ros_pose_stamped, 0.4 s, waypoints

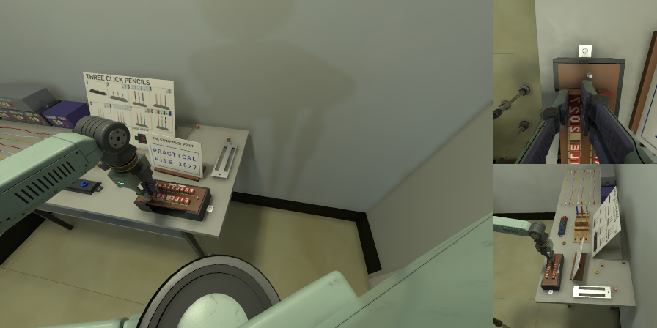R 632 131 865, 6 3 -100, 83 -56 4, 15. Base. Camera 228 -32 1345, 61 -27 -75, -41 -91 0
pose: {position: {x: 0.6321, y: 0.1309, z: 0.8647}, orientation: {x: 0.883, y: 0.467, z: 0.036, w: 0.002}}
gripper: {position: 0.0149}
base: {forward: 0.0000, left: 0.0000, turn_left: 0.000}

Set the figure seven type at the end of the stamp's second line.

pose: {position: {x: 0.6352, y: 0.1316, z: 0.8600}, orientation: {x: 0.884, y: 0.467, z: 0.002, w: -0.001}}
gripper: {position: 0.0002}
base: {forward: -0.0001, left: -0.0001, turn_left: 0.000}
